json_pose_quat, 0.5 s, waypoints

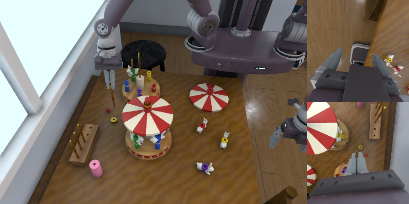R 338 -522 202, 30 6 -95, 19 -98 0, 7. L 467 144 127, 0 0 -100, 0 -100 0, 94. Base. Camera 982 -248 829, -67 -11 -73, -16 99 0
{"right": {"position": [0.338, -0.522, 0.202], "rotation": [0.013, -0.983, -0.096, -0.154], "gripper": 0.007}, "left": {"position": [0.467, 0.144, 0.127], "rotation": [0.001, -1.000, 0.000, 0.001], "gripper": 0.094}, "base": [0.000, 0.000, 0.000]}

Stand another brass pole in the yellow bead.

{"right": {"position": [0.185, -0.413, 0.251], "rotation": [0.046, -0.922, -0.367, -0.117], "gripper": 0.000}}
